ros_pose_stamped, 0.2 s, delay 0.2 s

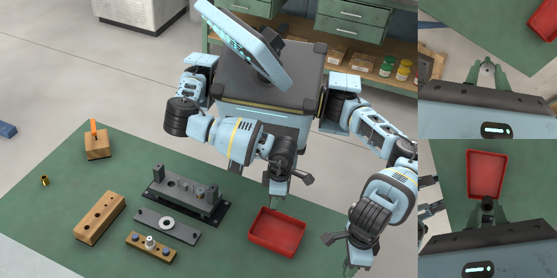R 429 96 183, 0 -1 -100, 99 14 0, 25. L 620 316 225, 0 0 -100, -99 -14 0, 31. Base. Camera 1270 121 1212, -70 -19 -69, -27 96 0
right_pose: {position: {x: 0.4291, y: 0.0957, z: 0.1833}, orientation: {x: 0.657, y: 0.754, z: -0.005, w: 0.003}}
right_gripper: {position: 0.0253}
left_pose: {position: {x: 0.6199, y: 0.3164, z: 0.2248}, orientation: {x: 0.753, y: -0.658, z: -0.001, w: 0.001}}
left_gripper: {position: 0.0312}
base: {forward: 0.0000, left: 0.0000, turn_left: 0.000}

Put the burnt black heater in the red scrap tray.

right_pose: {position: {x: 0.4278, y: 0.0912, z: 0.1403}, orientation: {x: 0.657, y: 0.754, z: -0.005, w: 0.003}}
right_gripper: {position: 0.0200}
left_pose: {position: {x: 0.6198, y: 0.3163, z: 0.2253}, orientation: {x: 0.753, y: -0.658, z: -0.001, w: 0.001}}
left_gripper: {position: 0.0259}
base: {forward: 0.0000, left: -0.0002, turn_left: 0.000}
